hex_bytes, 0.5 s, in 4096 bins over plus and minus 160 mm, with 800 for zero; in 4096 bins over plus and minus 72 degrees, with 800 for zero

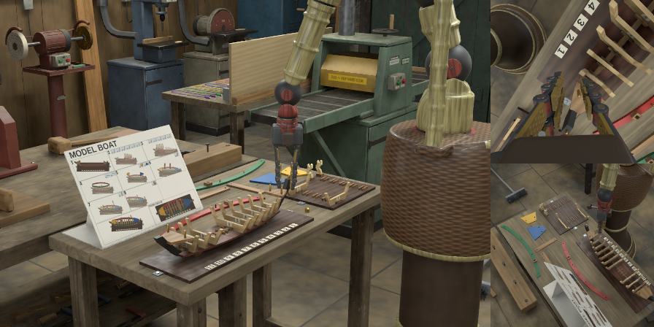R 123 700 2092, -1 100 -1, -100 -1 1, 26. Camera 828, 0 29 96, 100 0 0

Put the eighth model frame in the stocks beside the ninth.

3E83C58058087F3A0DCC9
